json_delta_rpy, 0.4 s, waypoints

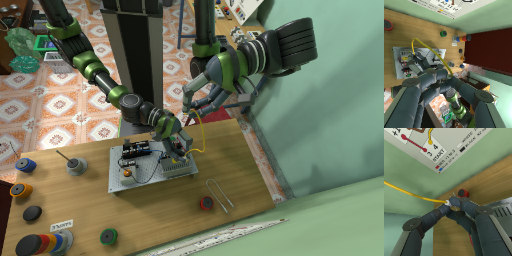R 516 194 241, 67 53 -52, 10 -76 -64, 0, tips 0 -5 143, 12 11 147, -12 2 144. L 497 179 479, 19 -58 -79, 10 -79 60, 0, tips 0 6 145, 12 -9 145, -12 -1 143. Base. Camera 733 119 801, -49 16 -86, 9 99 13

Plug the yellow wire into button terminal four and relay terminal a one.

{"right": {"position": {"x": -12.9, "y": -3.1, "z": -5.2}, "rotation": {"roll": -1.9, "pitch": -1.5, "yaw": 1.4}, "thumb": {"thumb_x": 0.0, "thumb_y": 12.9, "thumb_z": -6.2}, "index": {"index_x": 0.0, "index_y": -17.9, "index_z": -9.0}, "middle": {"middle_x": 0.0, "middle_y": -7.5, "middle_z": -3.6}}, "left": {"position": {"x": 28.9, "y": -11.1, "z": -53.1}, "rotation": {"roll": -10.8, "pitch": -8.1, "yaw": 9.5}, "thumb": {"thumb_x": 0.0, "thumb_y": -11.0, "thumb_z": -4.8}, "index": {"index_x": 0.0, "index_y": 19.0, "index_z": -10.2}, "middle": {"middle_x": 0.0, "middle_y": 4.9, "middle_z": -2.7}}, "base": {"forward": 0.1, "left": 0.0, "turn_left": 0.0}}
